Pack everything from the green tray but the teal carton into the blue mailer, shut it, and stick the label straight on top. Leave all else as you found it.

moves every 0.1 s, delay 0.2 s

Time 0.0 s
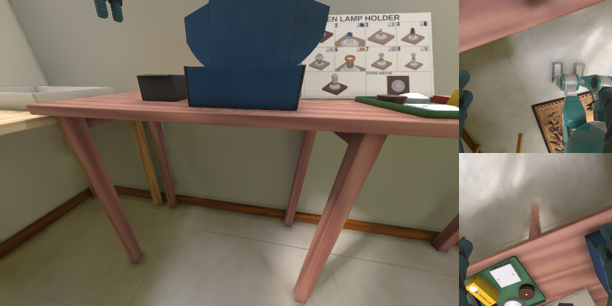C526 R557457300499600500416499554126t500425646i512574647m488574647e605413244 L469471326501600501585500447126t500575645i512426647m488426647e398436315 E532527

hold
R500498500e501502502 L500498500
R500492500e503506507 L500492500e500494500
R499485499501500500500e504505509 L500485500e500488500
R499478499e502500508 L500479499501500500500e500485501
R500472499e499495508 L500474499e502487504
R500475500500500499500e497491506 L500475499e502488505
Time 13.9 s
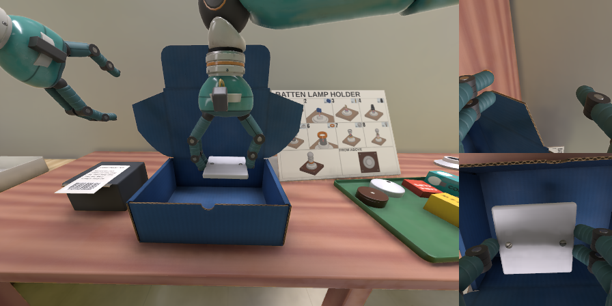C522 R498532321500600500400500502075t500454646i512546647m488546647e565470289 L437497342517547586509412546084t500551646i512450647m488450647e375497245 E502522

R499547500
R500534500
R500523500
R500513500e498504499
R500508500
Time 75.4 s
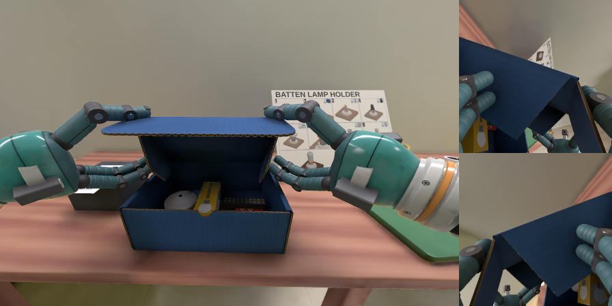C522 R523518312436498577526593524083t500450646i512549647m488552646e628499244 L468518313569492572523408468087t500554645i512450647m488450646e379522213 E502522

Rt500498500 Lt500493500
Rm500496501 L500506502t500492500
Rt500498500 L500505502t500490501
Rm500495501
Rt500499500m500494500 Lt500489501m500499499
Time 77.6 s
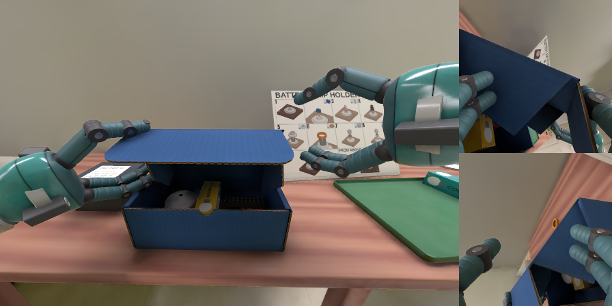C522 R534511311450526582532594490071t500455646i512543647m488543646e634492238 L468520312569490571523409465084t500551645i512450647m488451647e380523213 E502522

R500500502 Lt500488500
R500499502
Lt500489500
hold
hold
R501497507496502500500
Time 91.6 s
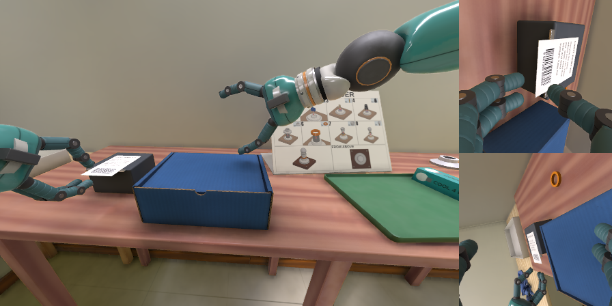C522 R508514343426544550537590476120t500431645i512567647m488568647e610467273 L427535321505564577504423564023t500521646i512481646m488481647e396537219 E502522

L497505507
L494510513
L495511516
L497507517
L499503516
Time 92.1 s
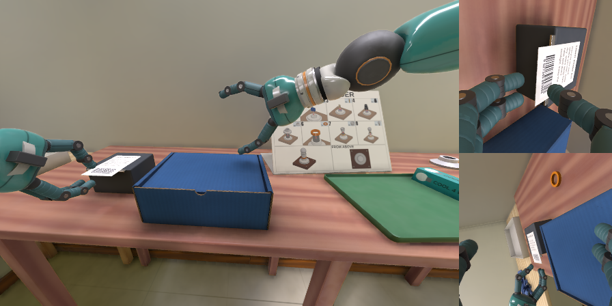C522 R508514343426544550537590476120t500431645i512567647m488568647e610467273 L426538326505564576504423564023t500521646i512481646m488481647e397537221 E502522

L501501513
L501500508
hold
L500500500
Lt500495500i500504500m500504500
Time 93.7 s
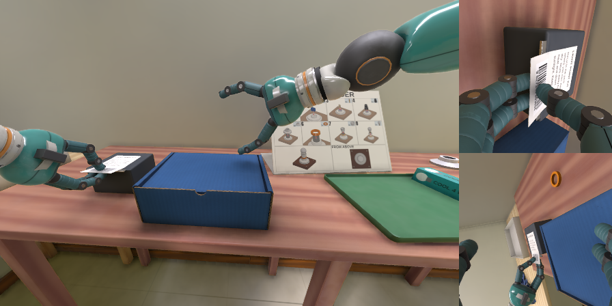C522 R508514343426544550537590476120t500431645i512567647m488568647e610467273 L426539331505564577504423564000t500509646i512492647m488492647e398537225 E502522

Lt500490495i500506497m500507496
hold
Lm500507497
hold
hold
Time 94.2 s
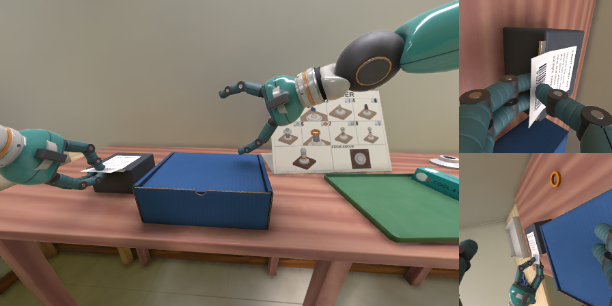C522 R508514343426544550537590476120t500431645i512567647m488568647e610467273 L425539331505564577504423564000t500508645i512493646m488493647e398537225 E502522

L500491501
L500481503
L500471503
L501465503
L508455505
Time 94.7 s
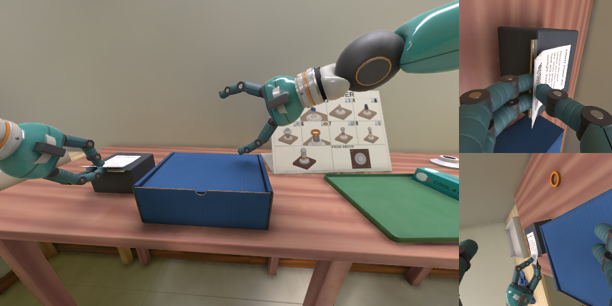C522 R508514343426544550537590476120t500431645i512567647m488568647e610467273 L426535332505564577504423564000t500508645i512494646m488494646e397535227 E502522

L518450508500500501500
R500501500 L537461510500501502500e509479548
R500501500 L554475511500501502500e508472548
L562483511500500502500e505463549
L563485511501500503500e508456550
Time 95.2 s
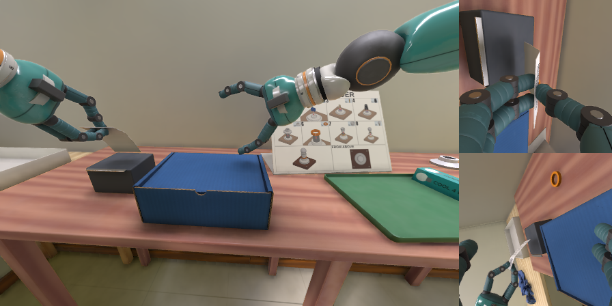C522 R508514343426544550537590476120t500431645i512567647m488568647e610467273 L434514335505564577505423564000t500507645i512494646m488494646e397526246 E502522

L563488511e516455549
L563488510500501502500e523454547
L562493501e527457541
L560499489500501499500e528461533
L547511473499500497500e519470521
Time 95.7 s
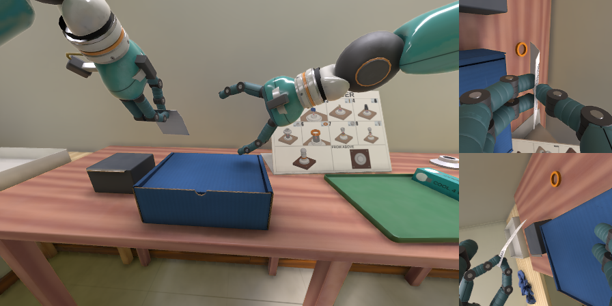C522 R508514343426544550537590476120t500431645i512567647m488568647e610467273 L467506341502563577509423563000t500507645i512494646m488494646e405504273 E502522

L533520462498499495500e510477512
L518528468496499496500e502484506
L508532481495500498500e498490502
L502530489493500499500e497499500
L500525491492500500500
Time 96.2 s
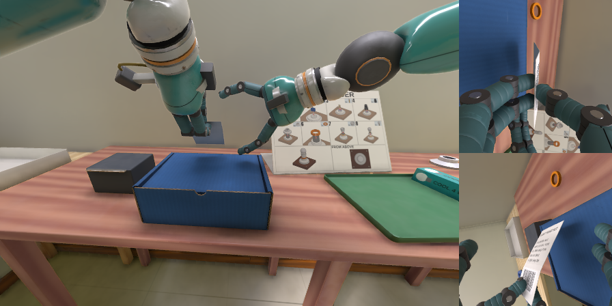C522 R508514343426544550537590476120t500431645i512567647m488568647e610467273 L490512329504565576505424564000t500507645i512494646m488494646e414489284 E502522

L499522492492500500500
L500519493493501500500
L500518495493501500500
L500517498494500501500
L500510499496500500500
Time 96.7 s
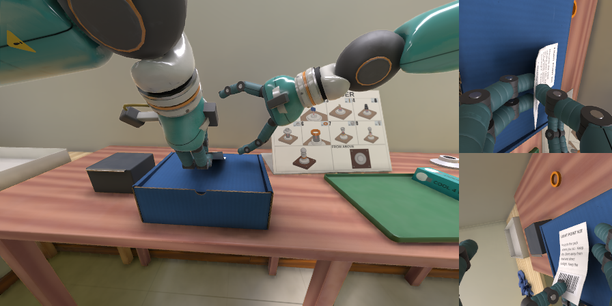C522 R508514343426544550537590476120t500431645i512567647m488568647e610467273 L490526324505574567505432573000t500507645i512493646m488494646e413491283 E502522

L500504500498500500500
L500500500
hold
R498500500
R490501502
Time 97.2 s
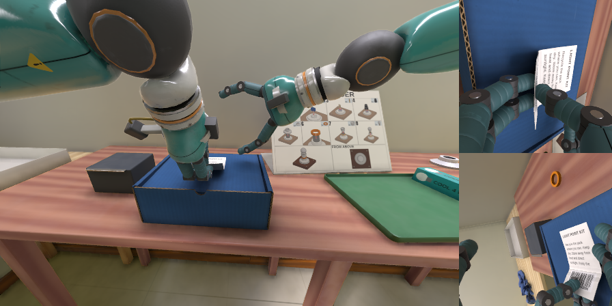C522 R508514343426544550537590476120t500431645i512567647m488568647e610467273 L490531323504578563505437578000t500507645i512493646m488494646e413493282 E502522

R479503504 L500499500500501500500
R468505506 L500500500500502500500
R463506506
R470507505 L500500500500501500500
R481508504
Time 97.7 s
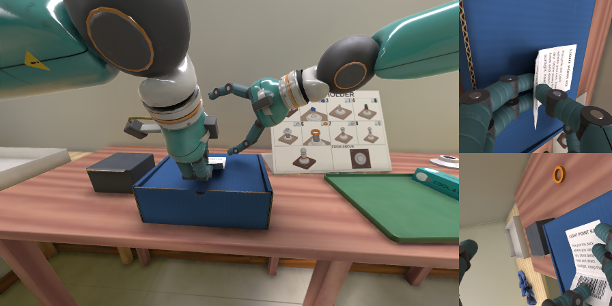C522 R500515344426544550537590476120t500431645i512567647m488568647e604472276 L490530323505578563506437578000t500507645i512493646m488494646e413493282 E502522

R491511502
R497512500
R499512500
R500511501 Lt500494497i500504498m500504498
R501510500i500503499m500502499 L500500501499500500500t500498499i500501499m500501499
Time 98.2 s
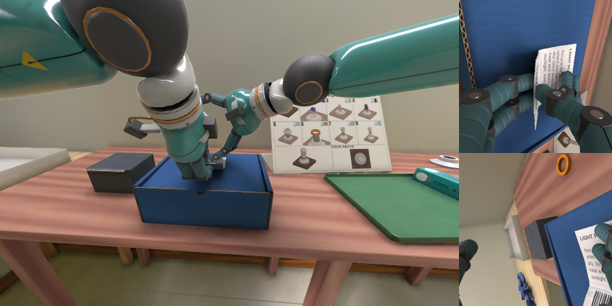C522 R490520346426544550537590476120t500431645i512567647m488568647e596479280 L490530323506578563507437577000t500507645i512493646m488494646e412493282 E502522

L500500502498500500500t500501500i500499500m500499500
R500507501i500508498m500507498 L501498503497500500500t500502500i500498500m500498500
R499506501500500501500i500510497m500509497 L501497504496500500500t500504500i500497500m500497500
Ri500512497m500510497 L500497504495500500500t500505500i500496500m500495500
Ri500513497m500511497 L500498503495500500500t500508500i500492500m500490500
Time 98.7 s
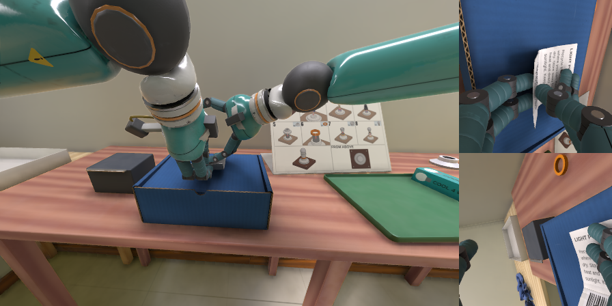C522 R490522346426544550537590476114t500431645i512561648m488562648e596480280 L490530323505580560507440579000t500509645i512491646m488493646e413492283 E502522

Ri500514496m500512497 L500498500m500489500
R500507501i500514496m500512497 L499499497t500505500m500490500
Ri500515495m500513496 L499499493499500501500m500492500
Ri500515495m500513496 L499498488498500501500m500494500
Ri500516495m500514496 L499496486497500500500m500498501
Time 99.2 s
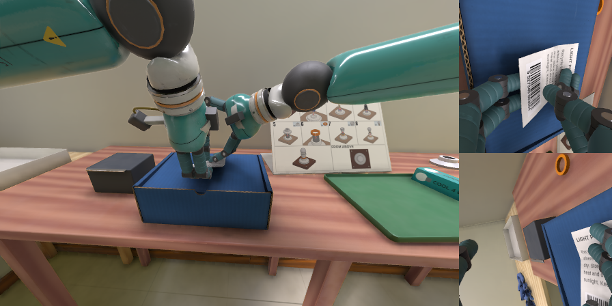C522 R490522346425544550537590476115t500431645i512563648m488564647e596480280 L490530324505583556507444583016t500517645i512483646m488484646e413491283 E502522

Ri500516495 L498498487496500500500m500503500
Ri500517495m500514496 L499498490496500500500m500504500
Rm500514495 L499498492497500500500
Ri500517494m500514495
Ri500518494m500515495
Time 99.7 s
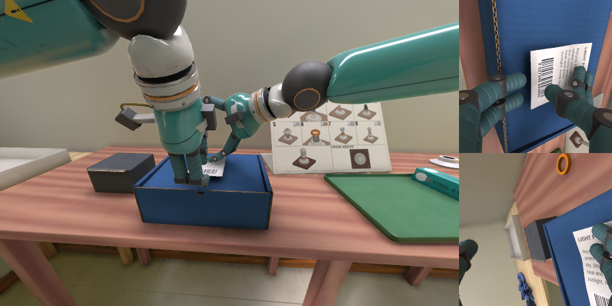C522 R490521346425543550536590476117t500431645i512565647m488566647e596480280 L490529317505586551507449586019t500518645i512483646m488481646e413491283 E502522

Rm500515494 L500500501
Ri500518493
Ri500518493m500515494
hold
Ri500519492
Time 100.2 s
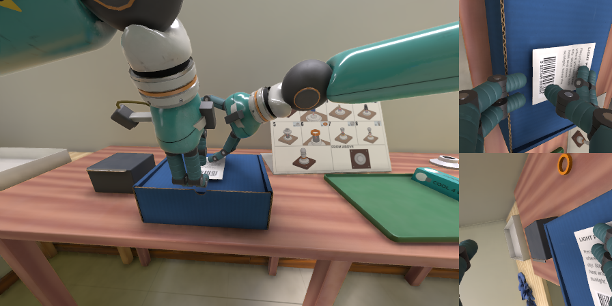C522 R490521346425543550536590477119t500431645i512566648m488567647e596480280 L490528315505586550507450586018t500518645i512483646m488482646e413491283 E502522

L500499502
hold
Ri500519492
Ri500519492
hold
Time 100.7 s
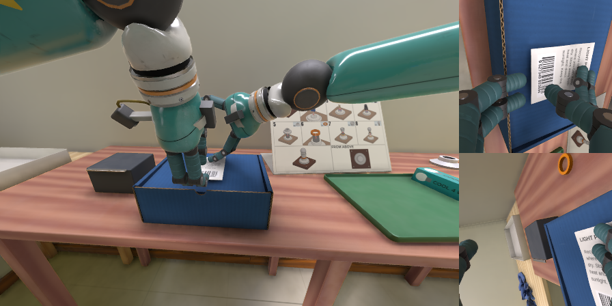C522 R489521346425543550536590477119t500431645i512567647m488568647e596480280 L490528316505586550507450586018t500518645i512483646m488482646e413491283 E502522

Ri500520492m500515494 L495500502
L486500505
L474499508
L463499510500499500500
Ri500520492 L464501510e468491484
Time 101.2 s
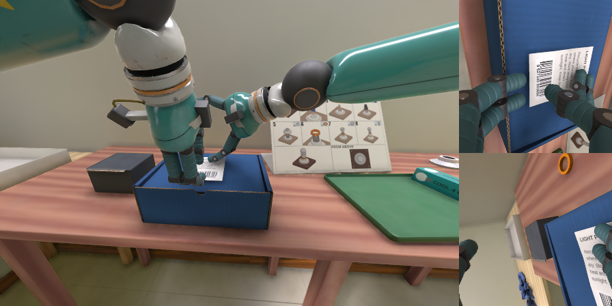C522 R489521346425543550536590477120t500431645i512567647m488568646e596480280 L487528316505586550507450586018t500518645i512483646m488482646e411491282 E502522

L473506507
R503510500 L485510505
R503507500i500520492m500514495 L493513503
R502506495 L498510502500499501500
R502507487 L500505500
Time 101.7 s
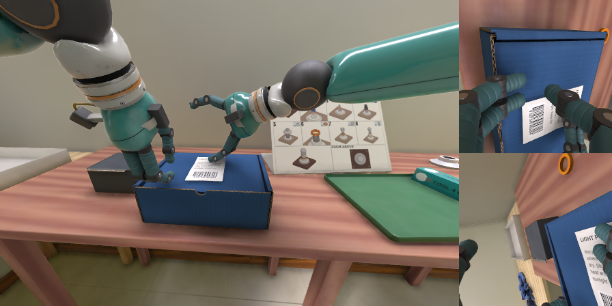C522 R489520346425543550536590477120t500431645i512568647m488569646e596480280 L472531320504586550507450586018t500518645i512483646m488482646e397489274 E502522

R502508478
R501509473m500510496
R499509472i500515493
R499509472i500514494m500508497e508524489
R499509472e507523489
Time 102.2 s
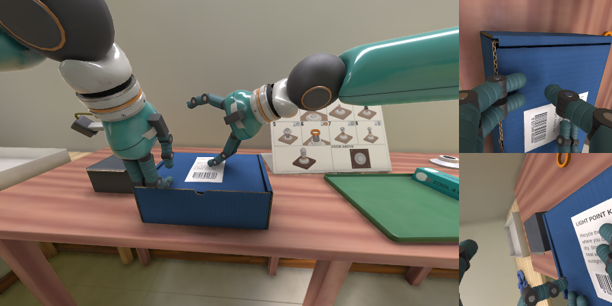C522 R489520338425543551536590477124t500431645i512572645m488572646e600486276 L471532320503586550506450586018t500518645i512483646m488482646e397489274 E502522

R499508473i500513495m500506498e506519490
R499504478i500512495e504511493 L500496501
R499497487m500505498e503502497 L500489501
R505487495i500510496m500503499e507490499 L495479502t500510500i500491500m500491500
R515476499i500506498m500497501e515477497 L488470504t500516500i500484500m500484500
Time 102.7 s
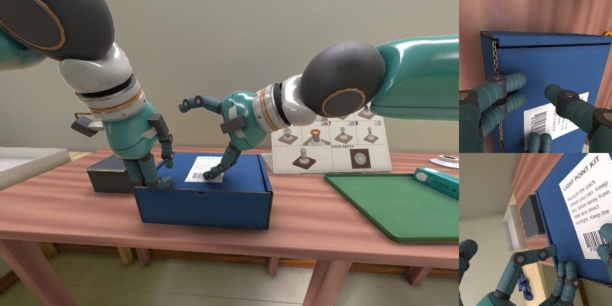C522 R488520326425544550537590477126t500431645i512574645m488574645e603492273 L471531320503586550506450586018t500518645i512483646m488482646e397488275 E502522

R529474501i500493503m500493502 L478469506
R541479501i500488504m500493502 L467473509t500508500m500491500
R547486501i500488504 L462480511
R548488502m500497501 L463482511
R540490502 L470485509
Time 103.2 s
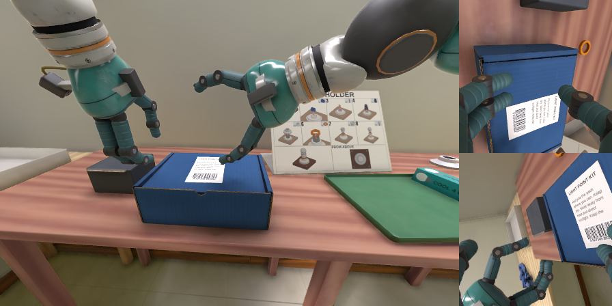C522 R500510325425544550536590476125t500431645i512576644m488571646e613481269 L462518323503586550506450586048t500533645i512468646m488468646e390480271 E502522

R530493502 L478489507
R517496501 L487495504
L494499502
Ri500499500
hold
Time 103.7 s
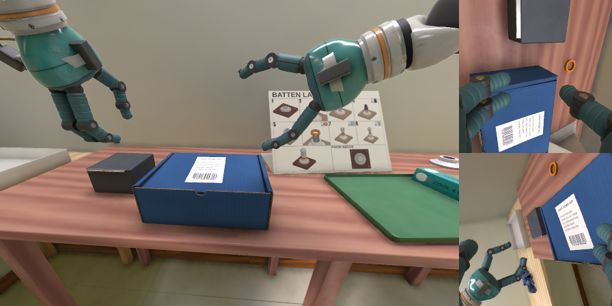C522 R519504326425543550536590476120t500431645i512569646m488568647e625465258 L448510327503586550506450586050t500534645i512467646m488467646e381473263 E502522

R500501500
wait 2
R500502500 L501502499
hold
L500501499
hold
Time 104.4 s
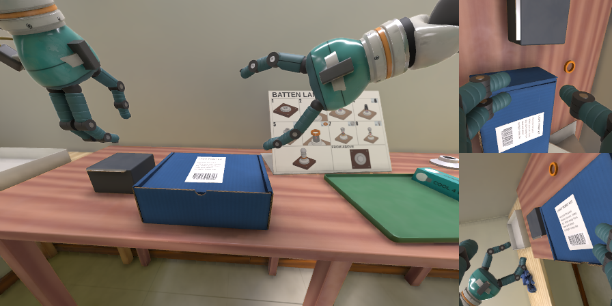C522 R519505326425543550536590476120t500431645i512568646m488568647e625465258 L448511327503586550506450586050t500534645i512467646m488467646e381474263 E502522

hold
hold
hold
hold
hold
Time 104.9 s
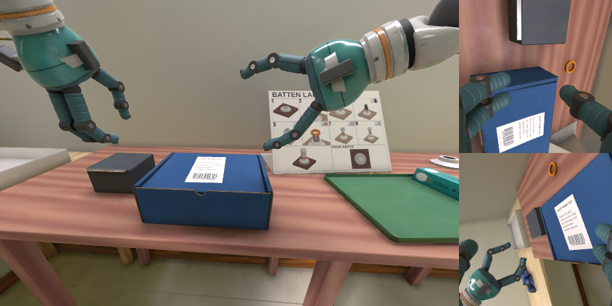C522 R519505326425543550536590476120t500431645i512568646m488568647e625465258 L448511327503586550506450586050t500534645i512467646m488467646e381473263 E502522

hold
hold
hold
hold
hold
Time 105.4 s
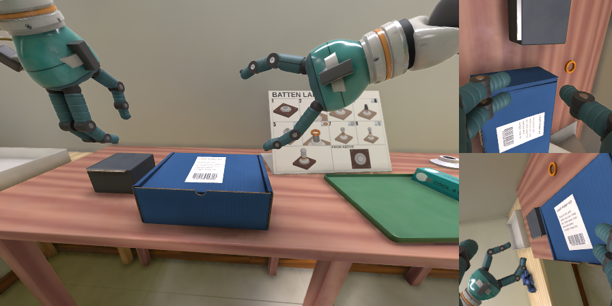C522 R519505326425543550536590476120t500431645i512568646m488568647e625465258 L448511327503586550506450586050t500534645i512467646m488467646e381473263 E502522

done
